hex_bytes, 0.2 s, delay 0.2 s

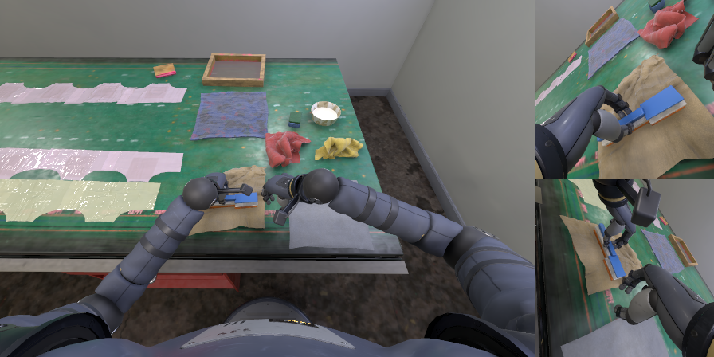R 24 572 307, 0 100 0, -71 0 70, 30, tips 15 24 124, 24 69 125, 6 69 125, -10 40 66, -22 39 60. L -143 611 355, 0 100 0, 8 0 -100, 15, tips 14 -31 125, 24 -61 125, 6 -61 125, -10 -43 56, -22 -42 51. Base. Head 0 55. Camera 1504, 0 82 57, 100 0 0

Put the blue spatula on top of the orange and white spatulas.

800800800800800800AE6800800800800800800800800800800800800800800800800800800800800800B997FF8328017FF7DD8018007CC8018047F88167FD800814800800800800800
